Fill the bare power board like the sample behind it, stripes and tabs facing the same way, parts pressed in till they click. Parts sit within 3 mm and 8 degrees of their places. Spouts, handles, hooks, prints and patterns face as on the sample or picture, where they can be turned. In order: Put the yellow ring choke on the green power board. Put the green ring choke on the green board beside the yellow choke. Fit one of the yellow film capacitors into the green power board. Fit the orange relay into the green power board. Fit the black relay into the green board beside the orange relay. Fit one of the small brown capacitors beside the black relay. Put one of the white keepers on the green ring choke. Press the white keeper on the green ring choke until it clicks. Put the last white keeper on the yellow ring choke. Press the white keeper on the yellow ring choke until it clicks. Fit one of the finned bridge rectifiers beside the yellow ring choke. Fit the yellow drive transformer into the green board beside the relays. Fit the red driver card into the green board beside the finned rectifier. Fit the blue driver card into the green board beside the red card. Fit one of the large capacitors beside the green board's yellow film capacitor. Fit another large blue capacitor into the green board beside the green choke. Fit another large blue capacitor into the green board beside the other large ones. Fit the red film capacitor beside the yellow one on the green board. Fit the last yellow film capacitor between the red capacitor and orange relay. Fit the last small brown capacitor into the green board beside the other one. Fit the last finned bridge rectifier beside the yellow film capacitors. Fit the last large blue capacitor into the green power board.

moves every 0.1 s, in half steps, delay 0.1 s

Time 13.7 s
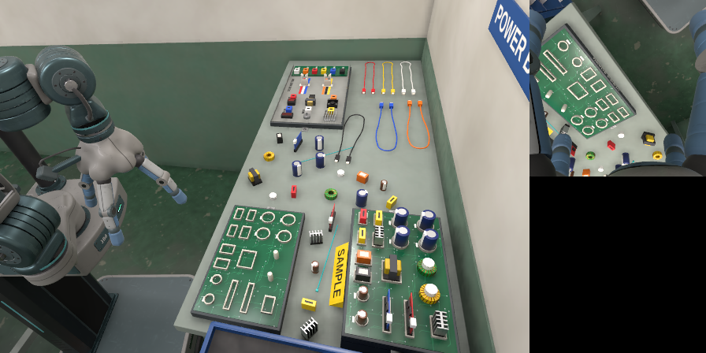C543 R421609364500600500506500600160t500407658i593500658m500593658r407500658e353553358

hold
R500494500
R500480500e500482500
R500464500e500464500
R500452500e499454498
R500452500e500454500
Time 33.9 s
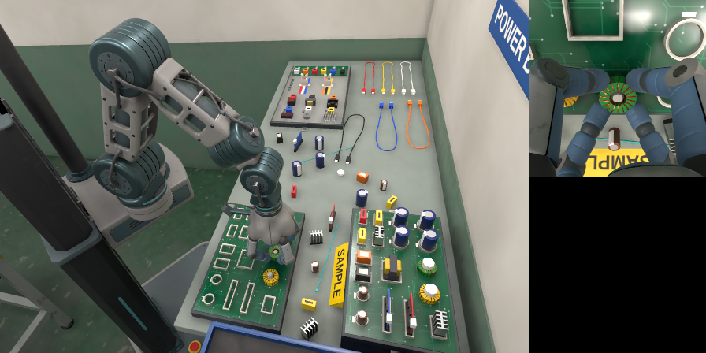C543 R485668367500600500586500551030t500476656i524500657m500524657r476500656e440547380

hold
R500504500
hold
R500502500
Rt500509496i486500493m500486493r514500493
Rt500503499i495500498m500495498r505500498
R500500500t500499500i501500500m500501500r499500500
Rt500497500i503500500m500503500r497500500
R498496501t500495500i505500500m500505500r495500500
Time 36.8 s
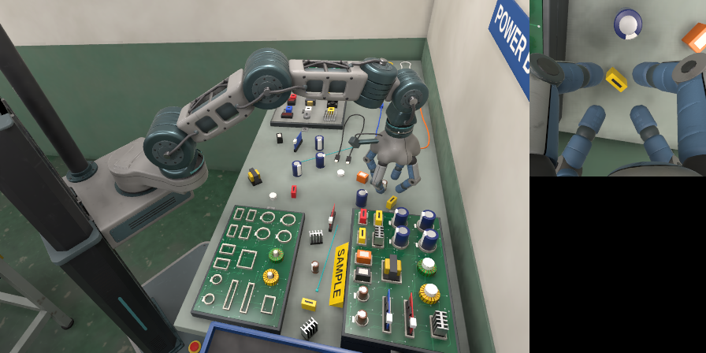C543 R563658407499600500572501569045t500468658i533500657m500532658r468500658e494581409

R509514498
hold
R500500500
hold
hold
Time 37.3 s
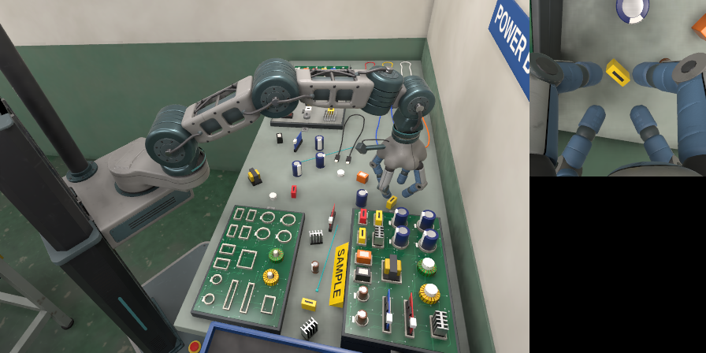C543 R565660407500600500572500569046t500467658i533500657m500532658r468500658e494582409

R503520500
R504538499500502500500
R503548500
R501548502
R500538500
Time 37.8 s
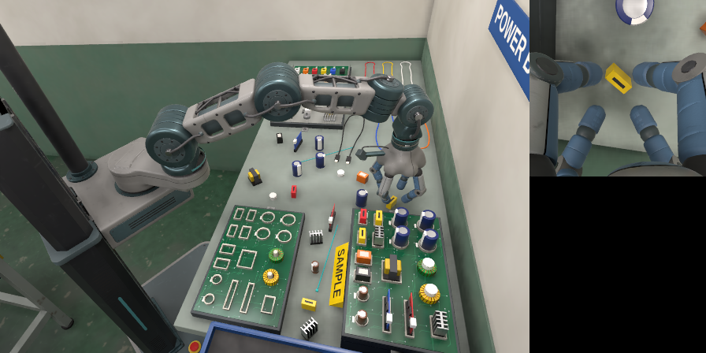C543 R566668407500600500573500568046t500467658i533500657m500532658r468500658e496587409

R500528500
R500514500
hold
hold
hold
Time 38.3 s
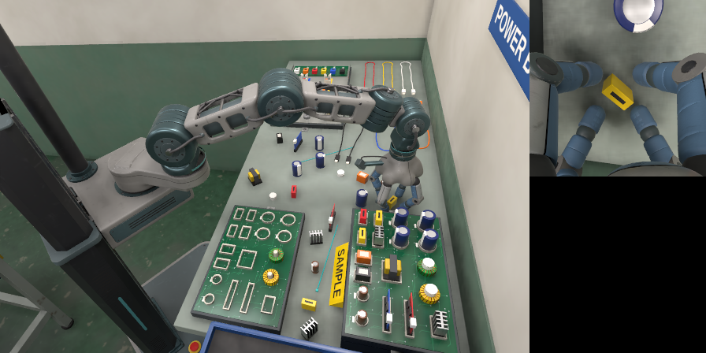C543 R566673407500600500573500568046t500467658i533500657m500532658r468500658e497588409

Rt500512500i488500500m500487500r512500500
hold
Rt500513500i488500500m500487500r513500500
Rt500510500i488500500m500490500r513500500
Rt500508496i490500495m500486494r511500495
Rt500523485i470500479m500464475r529500479
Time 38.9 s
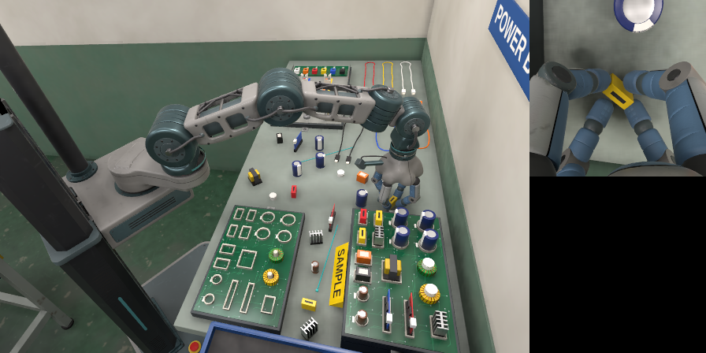C543 R566673407500600500573500568026t500478660i517500658m500523660r484500658e496588409

Rt500536472i458500460m500448452r542500459
Rt500539470i456500457m500445446r543500456
R500488500t500538472i458500459m500446447r542500458
R500468500t500537472
R486446499500498500500e482464491
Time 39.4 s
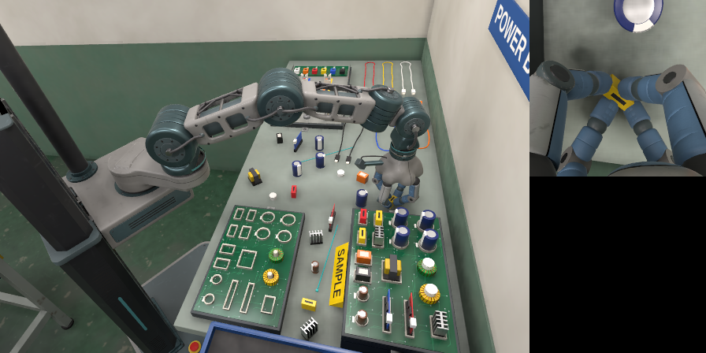C543 R566672407500600500573500568023t500479656i513500654m500522658r488500654e496588409

R459430497500496500500
R428438494500492500500
R394464494500484500500
R376488494501480502500i458500460r541500460
R369496491501478502500
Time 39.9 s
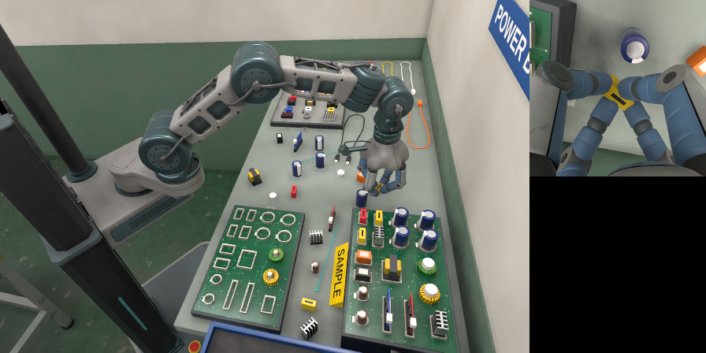C543 R552659406501600499568500573023t500479656i513500654m500522658r488500654e484568405

R369498491501476502500
R367500493501474502500
R367500493501474502500m500446445
R370500493501476502500
R370500493500476503500e406470474
